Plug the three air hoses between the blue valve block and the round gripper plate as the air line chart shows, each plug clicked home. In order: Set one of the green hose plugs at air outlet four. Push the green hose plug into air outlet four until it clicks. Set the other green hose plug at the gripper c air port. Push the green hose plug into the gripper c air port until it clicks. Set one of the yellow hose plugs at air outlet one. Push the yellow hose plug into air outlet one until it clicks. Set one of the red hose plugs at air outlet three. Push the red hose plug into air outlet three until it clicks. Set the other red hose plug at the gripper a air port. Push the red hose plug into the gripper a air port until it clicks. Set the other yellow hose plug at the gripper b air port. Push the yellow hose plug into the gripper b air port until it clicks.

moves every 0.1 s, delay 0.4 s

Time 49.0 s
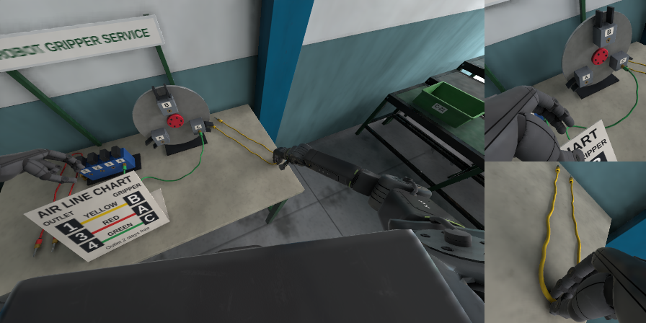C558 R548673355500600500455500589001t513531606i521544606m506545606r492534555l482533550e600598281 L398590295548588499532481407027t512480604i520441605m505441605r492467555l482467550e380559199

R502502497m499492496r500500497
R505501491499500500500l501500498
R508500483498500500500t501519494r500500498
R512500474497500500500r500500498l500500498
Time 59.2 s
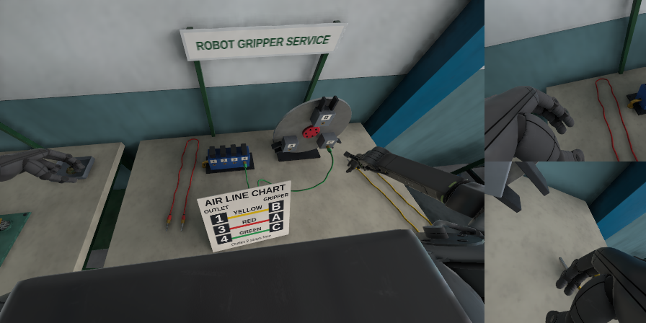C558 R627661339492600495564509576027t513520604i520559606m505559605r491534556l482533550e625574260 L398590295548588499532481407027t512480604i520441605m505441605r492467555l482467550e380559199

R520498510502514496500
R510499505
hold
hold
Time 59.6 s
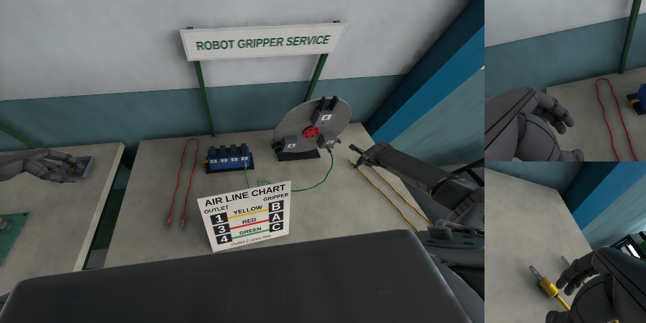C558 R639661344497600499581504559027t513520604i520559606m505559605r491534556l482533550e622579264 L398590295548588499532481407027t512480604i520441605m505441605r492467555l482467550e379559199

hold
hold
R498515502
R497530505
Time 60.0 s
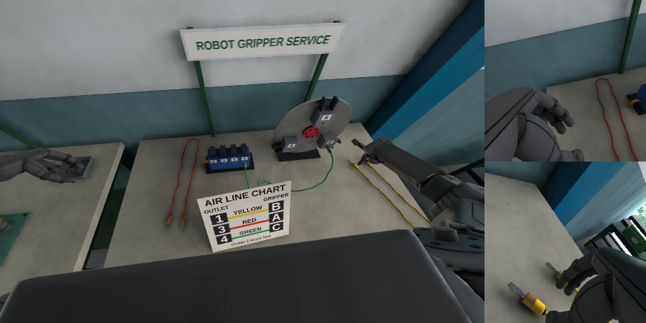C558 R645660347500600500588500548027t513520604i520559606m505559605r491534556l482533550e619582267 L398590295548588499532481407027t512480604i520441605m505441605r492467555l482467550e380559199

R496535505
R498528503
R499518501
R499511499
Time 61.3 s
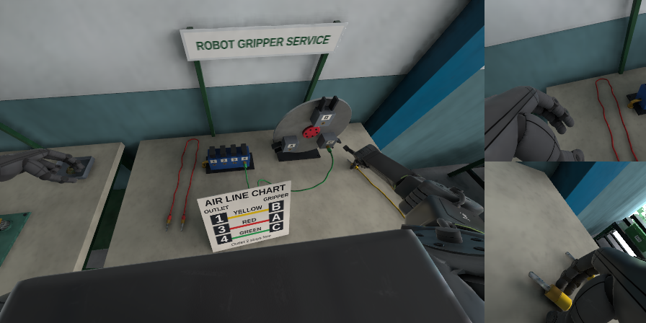C558 R644673349500600500588500548026t513520604i520559606m505559605r491534556l482533550e612590273 L398590295548588499532481407027t512480604i520441605m505441605r492467555l482467550e380559199

Rt500504500i500494500m500495500
Rt500499500i499500500m500495500
Rt500506498i499498499m500498499
Rt501515495i498494497m499496497r500500498l500501498
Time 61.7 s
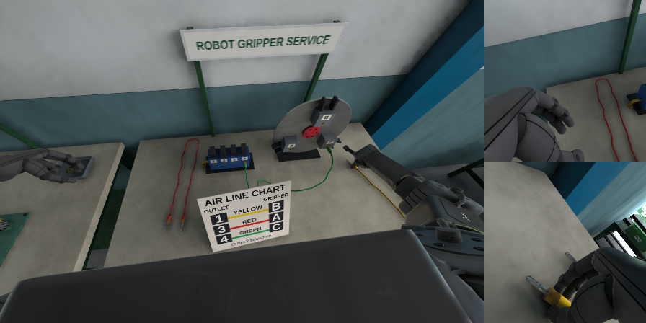C558 R644673349500600500588500548013t513525605i520550606m505552605r491534556l482533550e612590273 L398590295548588499532481407027t512480604i520441605m505441605r492467555l482467550e380559199

Rt502523492i498490496m499493496l501500498
Rt502522492i498489496m499491496r500500497l501500498
Rm500491496l501501498
Rr500500498l501500498
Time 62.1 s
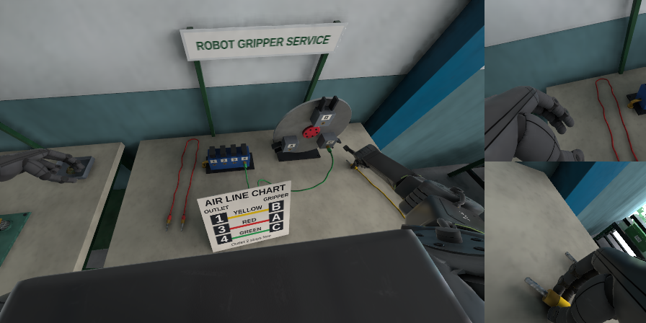C558 R644673349500600500588500548012t513525605i520549606m506550605r491534556l482533550e612590273 L398590295548588499532481407027t512480604i520441605m505441605r492467555l482467550e380559199

Rr500500498l500500498
Rr500500498l500500498
hold
Rr500500498l500500498
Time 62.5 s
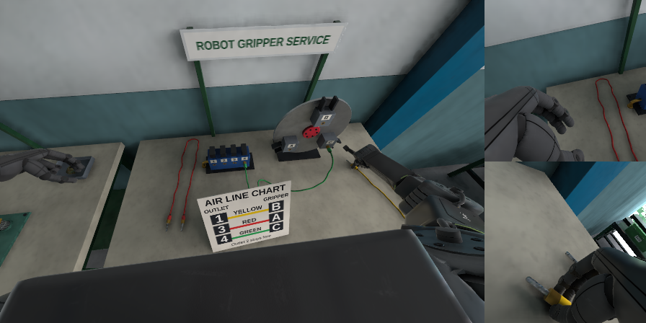C558 R644673349500600500588500548009t512527604i519549606m505550605r492534553l482533547e612590273 L398590295548588499532481407027t512480604i520441605m505441605r492467555l482467550e380559199

R500496499
R500493499
R501487499r500501498l500501499
R500481497500501501500
R498467489502506505500
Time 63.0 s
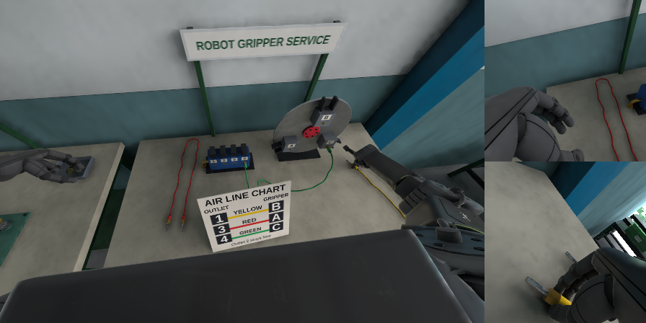C558 R644673349500600500588500548009t512527604i519549606m506550605r492534550l482533544e612590273 L398590295548588499532481407027t512480604i520441605m505441605r492467555l482467550e380559199

R494453479504512510500
R485445472505517514500
R474445469505518516500
R461451470503518515500
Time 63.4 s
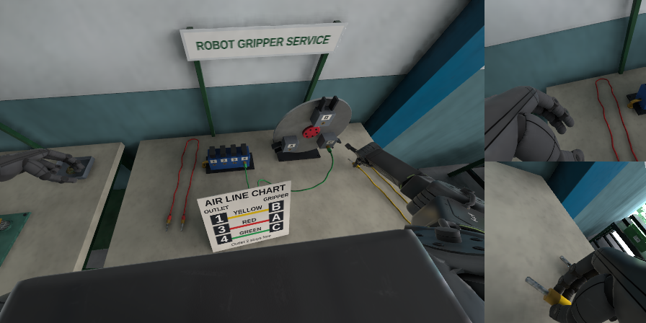C558 R644668348500600501588500548009t512527604i519549606m506550605r492535548l482534543e614588271 L398590295548588499532481407027t512480604i520441605m505441605r492467555l482467550e380559199

R452456473502517514500
R444463477500516513500
R440469480499515512500
R436476484497513511500
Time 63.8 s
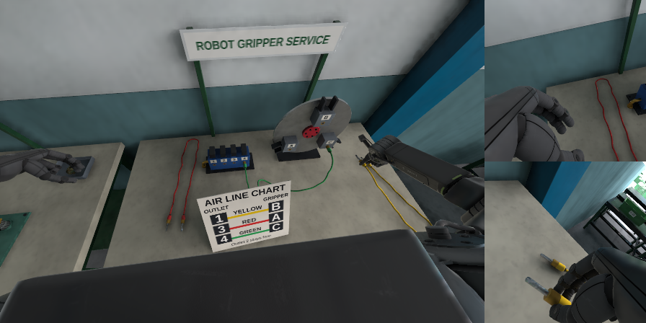C558 R638651340486599509594511531009t512527604i519549605m506550605r492535548l482534543e624575262 L398590295548588499532481407027t512480604i520441605m505441605r492467555l482467550e379559199

R436480487497511509500
R441486490497508508500e495511510
R448490493497506507500e495501517
R453493495497505506500e494492524
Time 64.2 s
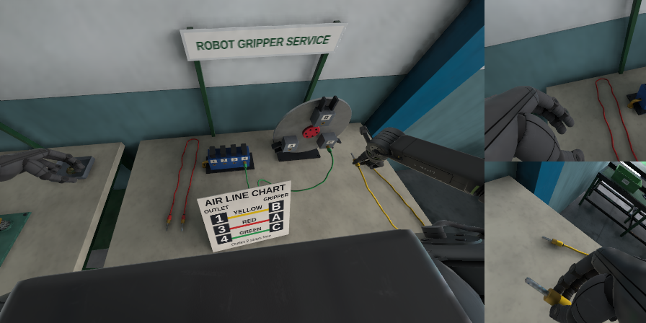C558 R619639333475596513596523514009t512527604i519548605m506550605r492535548l482534543e629563257 L398590295548588499532481407027t512480604i520441605m505441605r492467555l482467550e380559200

R455495496497504506500e493484529
R453496496496504505500e491484532
R450496496496504505500t504520492m499490495r500501499l500501500e488485535
R445497496495504505500e483487540
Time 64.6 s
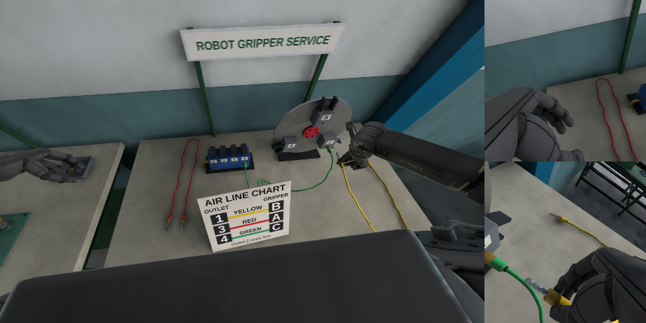C558 R600635330468594513595532504009t512527604i519548605m506550605r492535548l482534543e628565260 L398590295548588499532481407027t512480604i520441605m505441605r492467555l482467550e380559200

R439499497495504506500e478489544
R434501498495503506500e471490549
R431503499495503506500e465490551
R431505499495502506500e458489552
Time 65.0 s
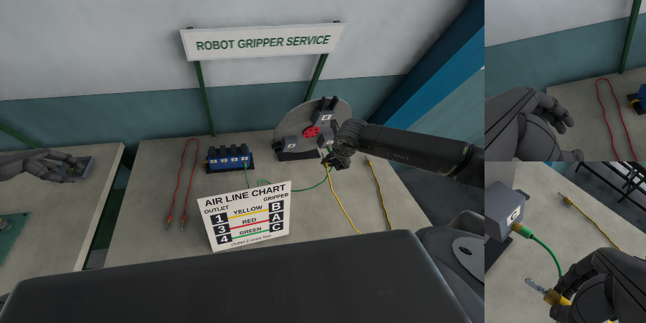C558 R583634329463592511593537498009t512527604i519548605m506550605r492535547l482535543e625560270 L398590295548588499532481407027t512480604i520441605m505441605r492467555l482467550e380559199

R431507500495501506500e451486552
R432509500495500506500e447484549
R433510501495500506500e447492542
R433512501496499506500e447504535
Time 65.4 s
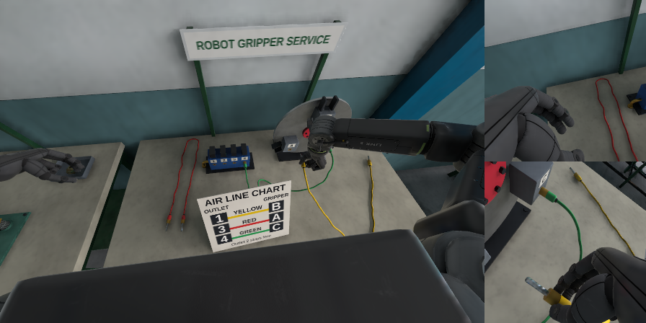C558 R561635329458590508590543492009t512527604i519549606m506550605r492536547l482535543e617557286 L398590295548588499532481407027t512480604i520441605m505441605r492467555l482467550e380559199

R433513501497498506500e447514529
R433515501497497506500e448518524
R433517500498497506500e447520520
R433519501498496507500
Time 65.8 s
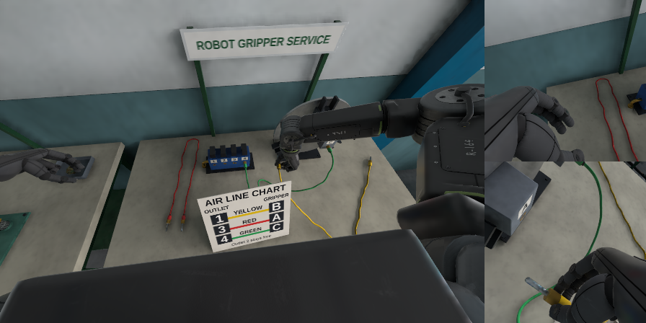C558 R538638329452588503587548489009t512527604i519549606m506550605r492536547l482535543e600552302 L398590295548588499532481407027t512480604i520441605m505441605r492467555l482467550e380559199

R434521500499496507500
R435523500501494507500
R436525499502493508500
R437528498504492508500
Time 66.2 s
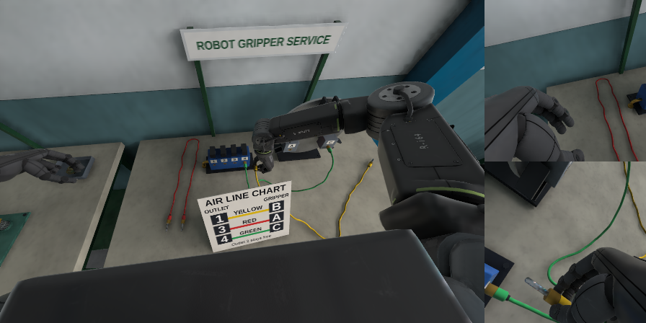C558 R515643330447585498584553490009t512527604i519549606m506550605r492536547l482535543e582557311 L398590295548588499532481407027t512480604i520441605m505441605r492467555l482467550e380559199

R440530497506491509500
R449529496507490509500
R460524496507491508500
R477516497506494506500
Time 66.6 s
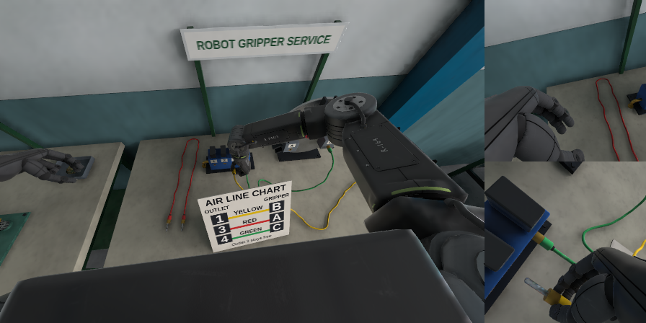C558 R493651330441581494581559496009t512527604i519549606m506550605r492536547l482535543e565565314 L398590295548588499532481407027t512480604i520441605m505441605r492467555l482467550e380559199

R490508497
hold
hold
hold
